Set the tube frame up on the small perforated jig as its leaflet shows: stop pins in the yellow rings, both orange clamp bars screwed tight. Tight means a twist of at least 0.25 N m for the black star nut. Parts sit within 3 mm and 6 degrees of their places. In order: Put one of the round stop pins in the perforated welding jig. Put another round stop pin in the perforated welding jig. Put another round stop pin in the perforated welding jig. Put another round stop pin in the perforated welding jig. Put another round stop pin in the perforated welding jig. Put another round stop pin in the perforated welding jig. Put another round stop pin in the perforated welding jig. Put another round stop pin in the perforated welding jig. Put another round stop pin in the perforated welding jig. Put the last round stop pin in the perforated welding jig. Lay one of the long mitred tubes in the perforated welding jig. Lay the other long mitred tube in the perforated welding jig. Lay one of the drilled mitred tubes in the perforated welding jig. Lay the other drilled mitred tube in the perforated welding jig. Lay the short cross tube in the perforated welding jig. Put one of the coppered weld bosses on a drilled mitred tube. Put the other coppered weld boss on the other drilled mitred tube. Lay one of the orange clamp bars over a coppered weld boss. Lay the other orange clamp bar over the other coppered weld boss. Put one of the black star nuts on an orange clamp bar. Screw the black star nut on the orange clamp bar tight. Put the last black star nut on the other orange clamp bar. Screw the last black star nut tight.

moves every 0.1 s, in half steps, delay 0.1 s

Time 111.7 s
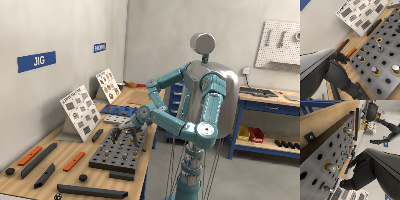C518 R489657572425558531463502407035t515514626i516582627m504545592e514602646 L483643509500600500596500472096t515512623i521394624m504394625e569604469

Rt500479497i505517497m502549523
Ri504508498m500527506
Ri503502499m500516500
hold
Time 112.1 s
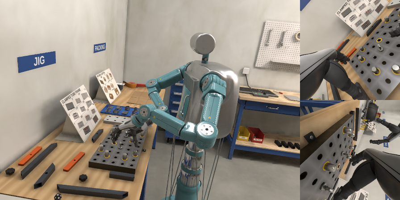C518 R489657572425558531463502407096t515489623i522602625m506598626e514602646 L483643509500600500596500472096t515512623i521394624m504394625e569604469

R501500504502502499500t500502501i501499500m500495500
R498500521498510494500t500508501i501494500m500488500
R493500542495518489500t500511501i501492499m500488500
R490502561491524484500t500513501i500493499m500489500
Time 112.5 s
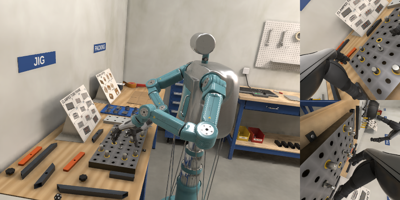C518 R488657575428561534459502409088t515492624i524596627m506595625e514602647 L483643509500600500596500472096t515512623i521394624m504394625e569604469

R488502573490530483500i500492499m500488500e500498554
R489502577487532482500i500489500m500488500e502496558
R488502578487532482500t500503498i500488500m500488500
R489502580487532482500t500507499i500488500m500489500
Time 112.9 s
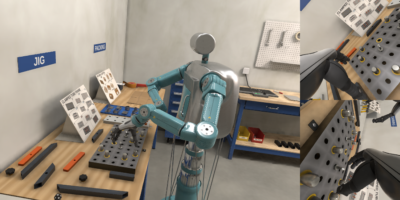C518 R487658591445572542441502419063t515504625i524584625m506580626e515602658 L483643509500600500596500472096t515512623i521394624m504394625e569604469

R489502580485532483500t500510500i500489500m500495500
R488504583484534485500t500511500i500495500m500496500
R488504583482534486500t500511500i500496500e519490570
R488502583481532487500t500501500
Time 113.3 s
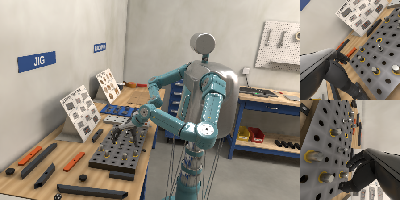C518 R485659608465583544423502436042t515515625i524573626m506572626e518603673 L483643509500600500596500472096t515512623i521394624m504394625e569604469

R487502581481532487500t500503499i500496499m500497499
R490504581482532488500t500504500i500499500m501500500
R491504583480532490500t500504500i500499500m500499500
R489504584479532491500t501506499i500498499m500498499e539478568
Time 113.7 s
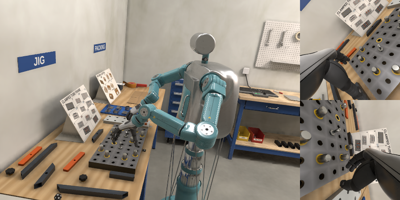C518 R484660626483591537411501455035t515520624i524570625m506570625e524600688 L483643509500600500596500472096t515512623i521394624m504394625e569604469

R489504584478532494500t500501500i500501500m500501500e541474564
R489502584478532494500t500501500e543474560
R492504585476532495500e547474558
R491504586478532496500
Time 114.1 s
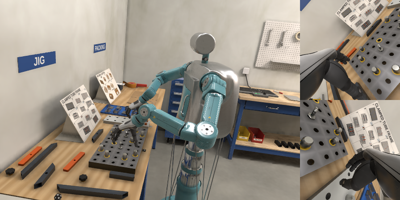C518 R482660643495597524403501478033t515522624i524571625m506571625e533595702 L483643509500600500596500472096t515512623i521394624m504394625e569604469

R491504586477532499500
R492506585477532499500
R493514579478530501500
R494530564483524500500
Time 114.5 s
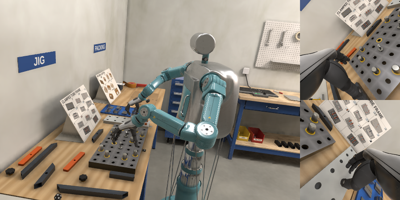C518 R480662661500600507400500501033t515523624i524571625m506571625e544590713 L483643509500600500596500472096t515512623i521394624m504394625e569604469

R496546545488516501500
R498550521496508501500
R499546506
R500526500
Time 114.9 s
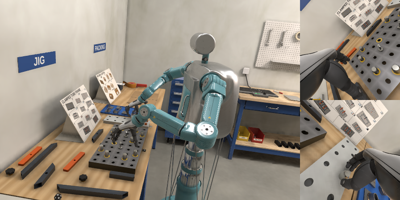C518 R480671668500600500401500511033t515523624i524571625m506571625e548590715 L483643509500600500596500472096t515512623i521394624m504394625e569604469

hold
R500500500
hold
Rt500503500i500497500m500497500
Rt500504500i500495500m500495500
Rt500504500m500495500
